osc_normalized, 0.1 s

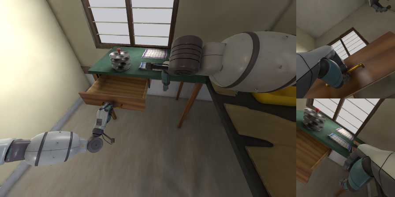R 680 -31 918, 13 3 -99, 99 0 13, 33, tips 21 31 153, 30 84 155, 6 84 155. L 670 318 699, 97 -4 -24, -24 1 -97, 0, tips 23 -50 152, 29 -62 154, 9 -56 153. Base. Head 7 46. Camera 257 9 1239, 69 8 -72, 12 -99 0

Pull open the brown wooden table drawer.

[0.000, 0.000, 0.000, 0.000, 0.000, 0.000, 0.45, 0.000, 0.000, 0.000, 0.000, 0.000, 0.000, 0.000, 0.000, 0.000, -0.017, 0.000, 0.000, 0.000, 0.000, 0.000, 0.99, 0.000, 0.000, 0.000, 0.000, 0.000, 0.000, 0.000, 0.000, 0.000, 0.000, 0.000, 0.000, 0.000, 0.000]
